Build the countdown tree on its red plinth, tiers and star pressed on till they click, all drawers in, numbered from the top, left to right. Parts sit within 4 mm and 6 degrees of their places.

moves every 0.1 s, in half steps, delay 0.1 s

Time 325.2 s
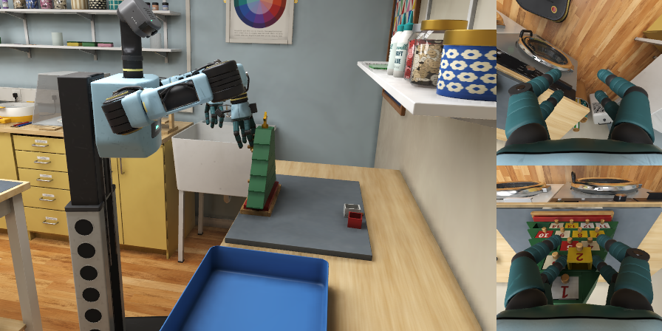C517 R501578577522597495520500598048t518468631i519532631m481526633r481475633e484521502 L466581669499600500463500593050t519533631i519467631m481467631r481533631e397551691

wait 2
Rm500493499r500506499
Rm500501500r500501500
Rt500498500i500502500m500502500r500498500
Rt500495500i500505500m500504499r500496499
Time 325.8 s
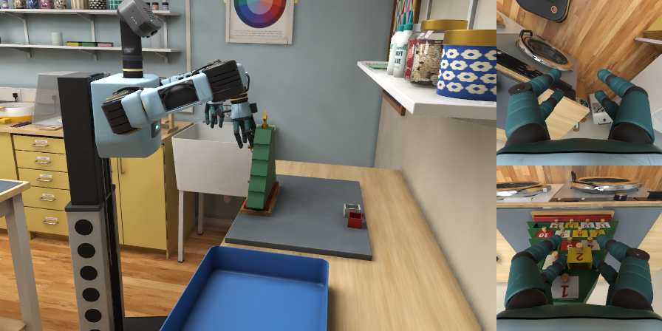C517 R501578577522597495521500598048t518468631i519532631m481528633r481474633e484521503 L466581669499600500463500593050t519533631i519467631m481467631r481533631e397551691

Rt500498500i500502500
Rt500501500i500499500r500497500
Rt500502500i500498500m500507499r500492499
Rm500504499r500494499
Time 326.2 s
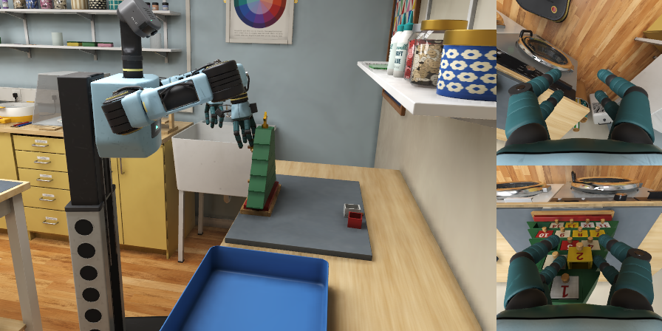C517 R501578576522597495521500598052t518466631i519534631m481531632r481471633e484521503 L466581669499600500463500593050t519533631i519467631m481467631r481533631e397551691

R493498500r500496499
R483498501m500500499r500500499
R468500501
R454504501m500499500
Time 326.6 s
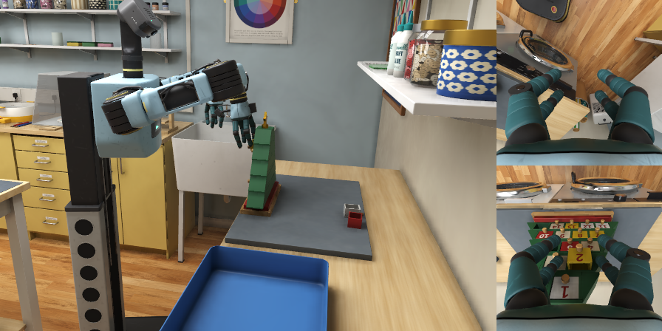C517 R500578577522597495521500598051t518466631i519533631m481534631r481466632e484521503 L466581669499600500463500593050t519533631i519467631m481467631r481533631e397551691

R450512488m500499500e497492493
R455522470499500497500
R471526457499500494500
R490524457
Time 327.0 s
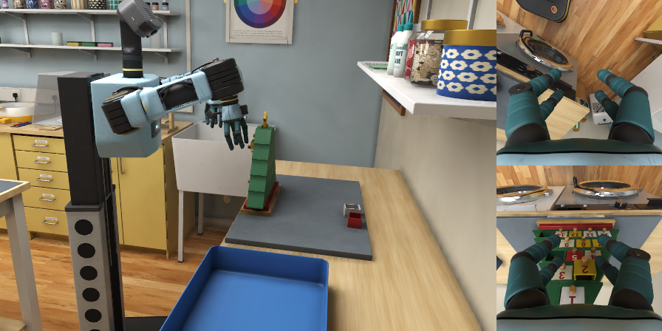C517 R493580575523597495521500598051t518466631i519533631m481533631r481467631e483520502 L466581669499600500463500593050t519533631i519467631m481467631r481533631e397551691

R506516466
R521508476
R527502484
R528500490
